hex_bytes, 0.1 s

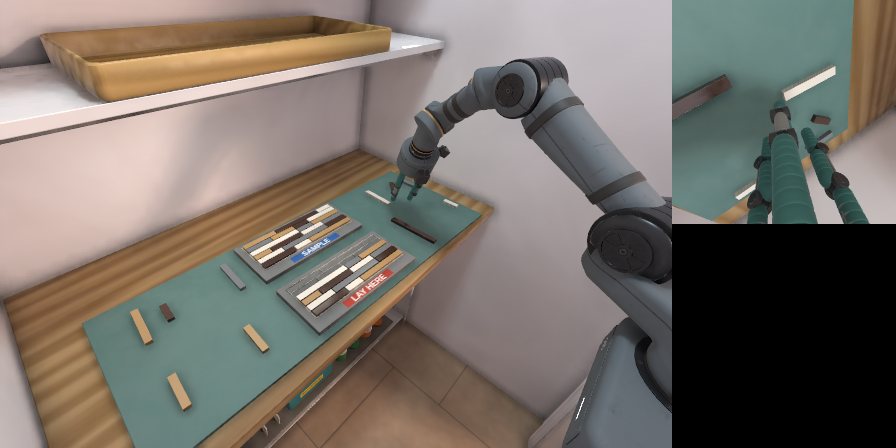R 223 545 882, -5 91 41, -92 -21 34, 45. Camera 612, 2 61 79, 100 -4 0

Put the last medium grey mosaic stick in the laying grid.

6E57D486F76C7A378AA5E
